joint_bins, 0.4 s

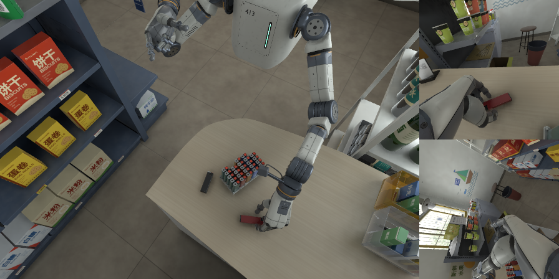R joints 41 29 5 142 52 -90 130, 429 -110 393, 46 88 10, 83 -39 -40, 72, tips 15 -12 123, 15 106 124, 6 43 74, -10 40 66, -21 39 60. L joints 37 35 -15 70 36 -58 35, 608 322 22, 21 -32 -93, -89 -46 -4, 17, tips 15 -25 124, 15 -70 125, 6 -44 74, -10 -40 66, -21 -39 59. Torso joints 568. Camera 801 283 833, -38 -28 -88, -55 83 -2

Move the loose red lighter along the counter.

128 128 128 128 128 128 128 190 128 128 128 128 128 128 128 128 128 128 128 128 128 128 128 126 127 128 124 128 133 126 57 128 129 128 128 128 128 128 128 128 128 128 128 128 128 128 128
